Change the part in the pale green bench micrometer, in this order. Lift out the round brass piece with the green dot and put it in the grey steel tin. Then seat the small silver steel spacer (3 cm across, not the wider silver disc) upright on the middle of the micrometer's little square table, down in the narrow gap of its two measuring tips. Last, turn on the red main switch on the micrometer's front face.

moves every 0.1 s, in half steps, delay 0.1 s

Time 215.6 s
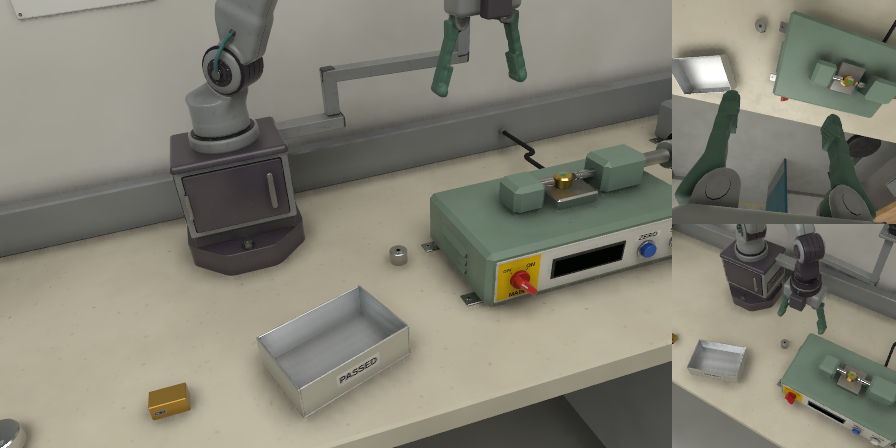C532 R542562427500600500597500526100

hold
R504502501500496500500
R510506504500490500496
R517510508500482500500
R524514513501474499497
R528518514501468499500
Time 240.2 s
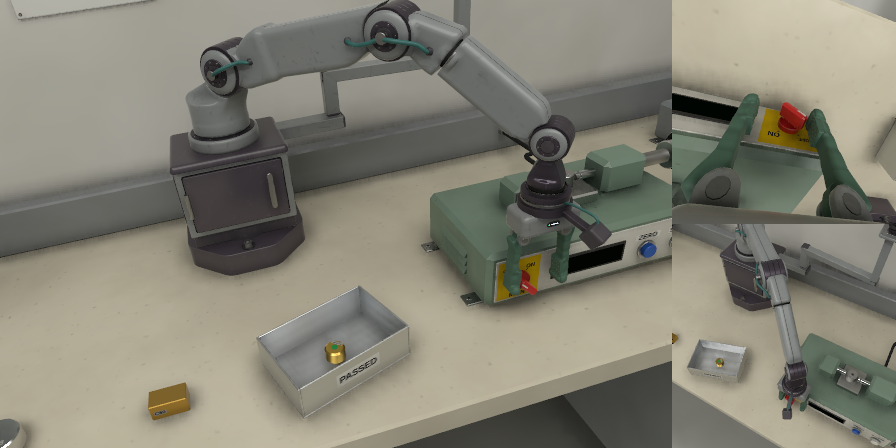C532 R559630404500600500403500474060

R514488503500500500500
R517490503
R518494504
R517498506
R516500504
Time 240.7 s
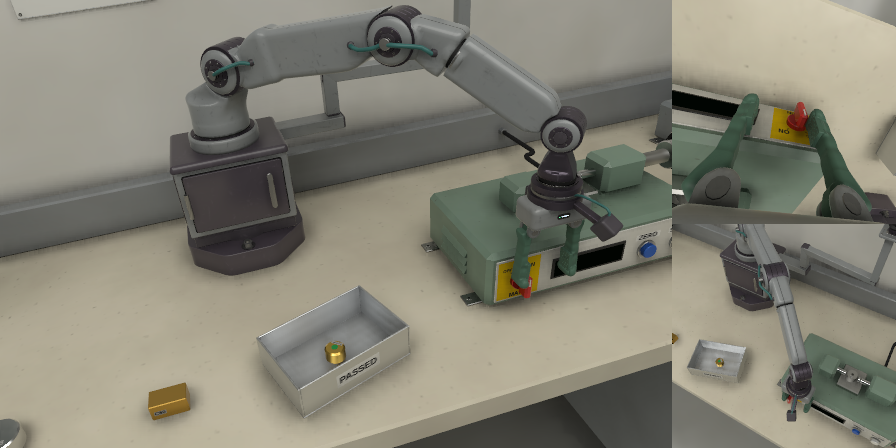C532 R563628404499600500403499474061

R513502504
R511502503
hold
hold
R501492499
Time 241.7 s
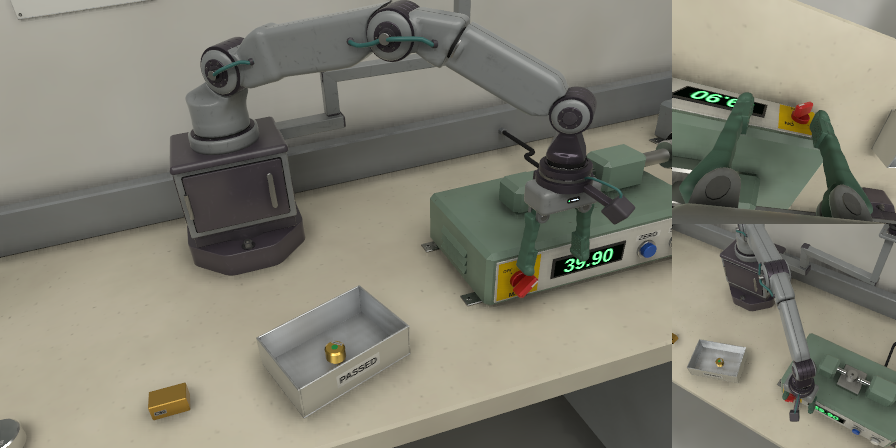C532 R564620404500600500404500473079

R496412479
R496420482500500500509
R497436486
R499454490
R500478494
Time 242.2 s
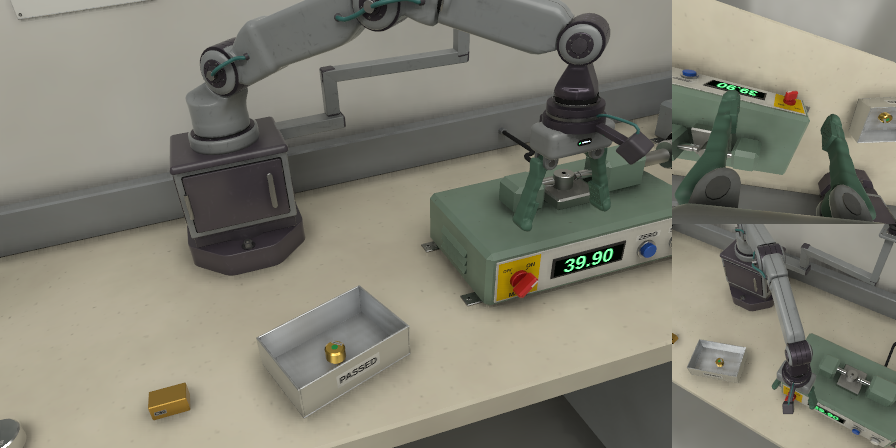C532 R563598399501600499404501473100

R500494497
hold
hold
hold
hold
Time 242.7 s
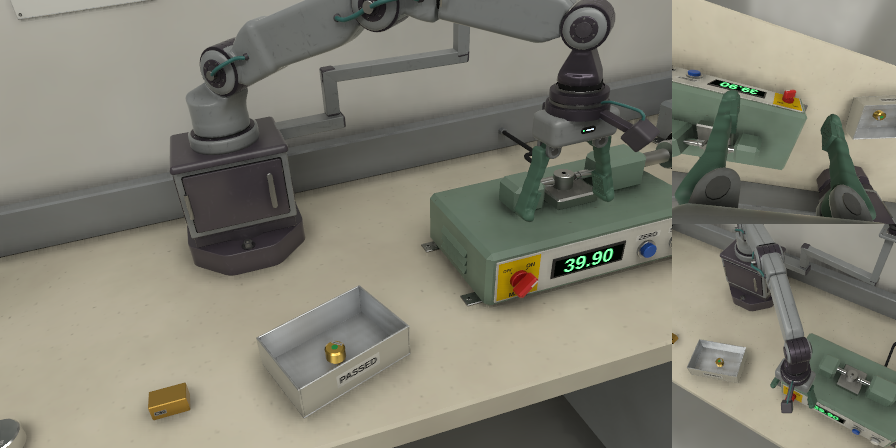C532 R563595398501600499404501473100

hold
hold
hold
hold
hold
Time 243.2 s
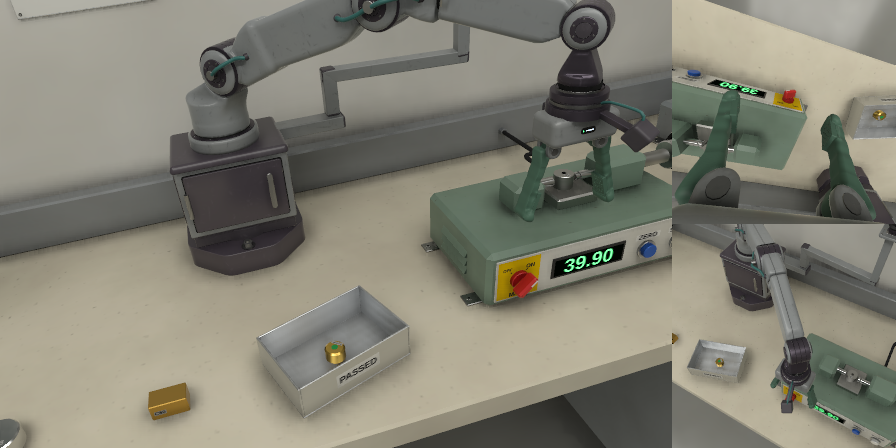C532 R563595398501600499404501473100

done
